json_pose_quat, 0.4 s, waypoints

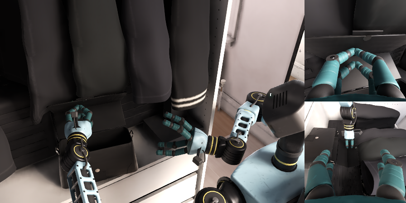R 337 215 253, 65 75 14, -9 -10 99, 112, tips 19 -66 131, 19 66 131, -19 66 131, -19 -66 132. L 583 401 247, 91 -41 -2, -41 -91 0, 0, tips 19 3 129, 19 -5 131, -19 -5 131, -19 4 131. Camera -297 642 956, 68 -41 -60, -51 -86 1
{"right": {"position": [0.337, 0.215, 0.253], "rotation": [0.265, 0.230, 0.615, 0.706], "gripper": 0.112, "thumb": [0.019, -0.066, 0.131], "index": [0.019, 0.066, 0.131], "middle": [-0.019, 0.066, 0.131], "ring": [-0.019, -0.066, 0.132]}, "left": {"position": [0.583, 0.401, 0.247], "rotation": [0.145, 0.697, -0.150, 0.686], "gripper": 0.000, "thumb": [0.019, 0.003, 0.129], "index": [0.019, -0.005, 0.131], "middle": [-0.019, -0.005, 0.131], "ring": [-0.019, 0.004, 0.131]}}

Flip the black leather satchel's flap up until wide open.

{"right": {"position": [0.335, 0.210, 0.250], "rotation": [0.263, 0.228, 0.616, 0.706], "ring": [-0.019, -0.065, 0.132]}, "left": {"position": [0.587, 0.401, 0.246], "rotation": [0.146, 0.698, -0.149, 0.685], "thumb": [0.019, -0.013, 0.119], "index": [0.019, 0.023, 0.111], "middle": [-0.019, 0.022, 0.112], "ring": [-0.019, -0.022, 0.112]}}
